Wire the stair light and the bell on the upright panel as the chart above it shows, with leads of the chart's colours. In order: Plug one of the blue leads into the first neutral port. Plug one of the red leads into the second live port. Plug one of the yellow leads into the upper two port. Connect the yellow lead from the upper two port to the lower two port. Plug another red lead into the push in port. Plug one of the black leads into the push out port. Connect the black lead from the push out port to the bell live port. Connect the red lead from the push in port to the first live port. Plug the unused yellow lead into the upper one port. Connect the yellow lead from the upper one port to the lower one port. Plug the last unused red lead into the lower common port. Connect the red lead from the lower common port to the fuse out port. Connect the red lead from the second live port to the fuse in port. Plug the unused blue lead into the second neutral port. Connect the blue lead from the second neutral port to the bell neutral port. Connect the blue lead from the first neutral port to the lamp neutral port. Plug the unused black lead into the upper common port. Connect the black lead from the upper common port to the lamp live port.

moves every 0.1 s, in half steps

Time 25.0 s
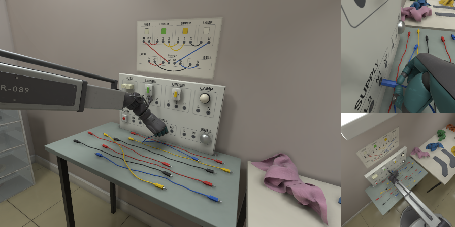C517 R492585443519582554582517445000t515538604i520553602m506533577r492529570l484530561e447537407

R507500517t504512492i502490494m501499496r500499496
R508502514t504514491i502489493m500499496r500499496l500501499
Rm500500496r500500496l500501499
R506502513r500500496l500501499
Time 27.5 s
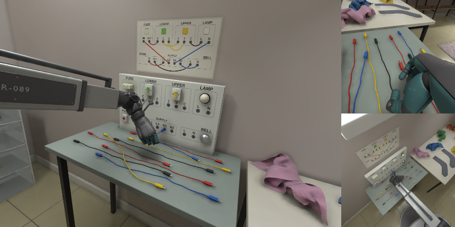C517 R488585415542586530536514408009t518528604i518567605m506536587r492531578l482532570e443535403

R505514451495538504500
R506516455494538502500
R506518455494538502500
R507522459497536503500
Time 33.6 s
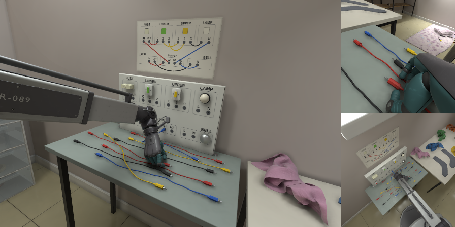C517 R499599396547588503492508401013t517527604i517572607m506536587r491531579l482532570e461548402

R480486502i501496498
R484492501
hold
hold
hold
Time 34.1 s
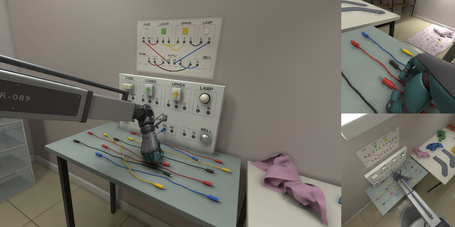C517 R496597396548588503492508401012t517527604i518569605m506536587r491531579l482532570e458547402

R504500501501504504500t500502500i500498500
R506500500502508508500t500501499i500498499l501500500
R508502500503510510500t500503499i500495498m500499497r501499497l501500498
R510502497501512512500t500501500i500499500m499500500r500500499l500500501
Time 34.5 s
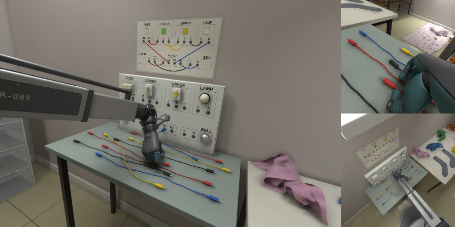C517 R497598396544590502487509401009t517528603i518567605m506536586r491531578l482532570e462546403

R510504497502514514500t500501500i500498500m500500499r500500499l500500501
R512506499504514515500t500500501i500501501m500500502r500500501
R512508499504514513500m500500501
R512512499503510510500
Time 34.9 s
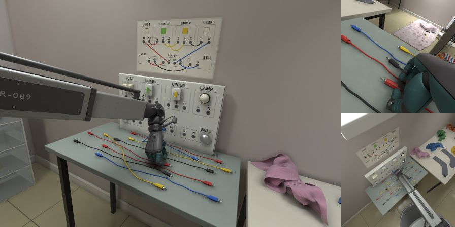C517 R499599395534594500476509403007t517529604i518566605m506536587r491531579l482532570e470545404

R510514497r500500499
R508514498501502502500
R506508498
hold
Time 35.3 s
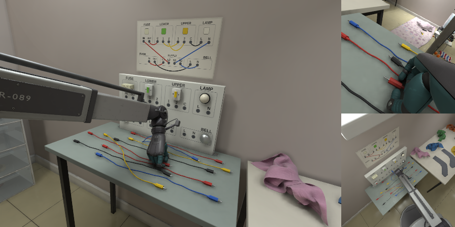C517 R500601395532595500473509404008t517529604i518566605m506536587r491531578l482532570e473547404

hold
hold
R500510500
R499518498t500502500i500498500
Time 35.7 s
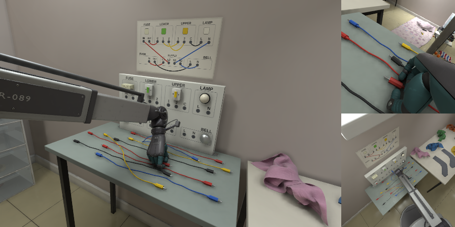C517 R500602395532595500473509404007t517529604i518565604m506536587r491531578l482532570e473547404

R500514500500498500500t500505500i500496500
R502512501i500497501
R503512503i499502502
Rt500502500
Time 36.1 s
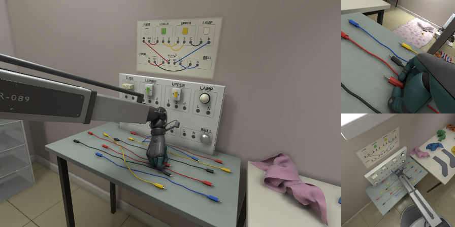C517 R500603395532595500474509404001t518533604i519562603m506536587r491531578l482532570e473548403

Rt500502500
Rt500503500
Rt500503500
Rt500503500
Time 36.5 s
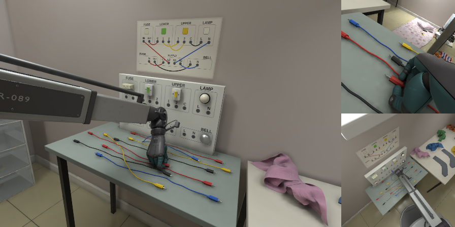C517 R500603395532595500474508404000t518536604i519563602m506536587r491531578l482532570e473548404

Rt500503500
hold
Rt499500500
Rt500501499i500499501m500500499r500500498l501500499
Rt500504497i500495500m500498496r500499496l501500497
R501504502t501506496i501494499l502499496
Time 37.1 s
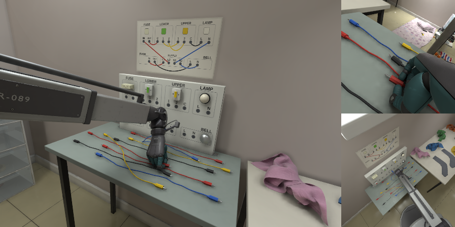C517 R500603395532595500474508404000t518538603i519563602m506536586r491531577l482532569e473548404

R501496502500500500500m500498496r500499496l502499496
R502490501i501494499m500498496r500499496l502500496
R502484501t500505498i500495498m501498496r500499496l501499496
R501474502t500502499i500497499m501499496r500499496l501499496
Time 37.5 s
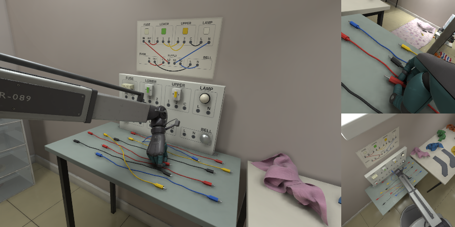C517 R500601395532595499474508404000t518538603i519561603m506533580r492530573l484531564e473546404

R501464502500496500500t500502500i500499500m500499496r500499496l501500497
R498452507499488498500m500499496r500499496
R494448514499478496500r500499496l500501499
R490452522499470496500t500503499i500497499m500500497
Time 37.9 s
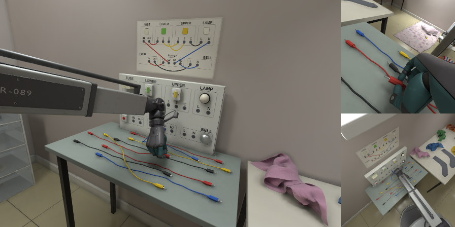C517 R499591397533594502483508402000t518538604i519562604m507532576r492529569l484531560e469538404

R485458529496468495500
R483468534496466495500
R481478537498464494500
R482484538498464494500
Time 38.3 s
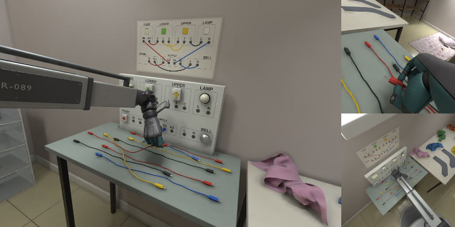C517 R495584404535593509509506401000t517538604i518562604m507532574r492528568l483531560e458533406

R480490541498464494500
R479496543498464494500
R479498543498464494500
R480500545498464494500
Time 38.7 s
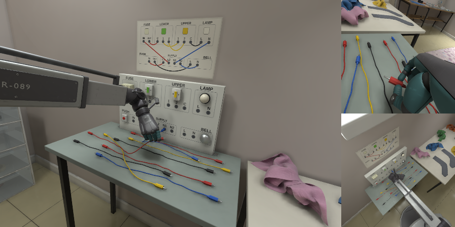C517 R490582414536592517536503407000t517538604i518562604m507532574r492528568l483531560e448533408

R480504545499464496500t501504498m500501500r500501498
R480506545499464496500
R482506545498464494500
R482508547498464494500t501503498r500500498
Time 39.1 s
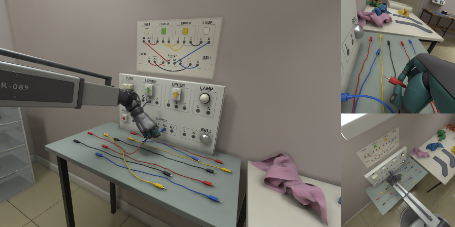C517 R485583424534591525560500420000t517538603i518562604m507533574r492529568l483531559e439535410

R482508547496464495500t501504498i501496498m500500499r500500497
R484510546497464497500t501505498i501495498m500500498l500500499
R488510547499464496500i501494497m500500497r500500496
R490508545501464496500t501506497l501500499
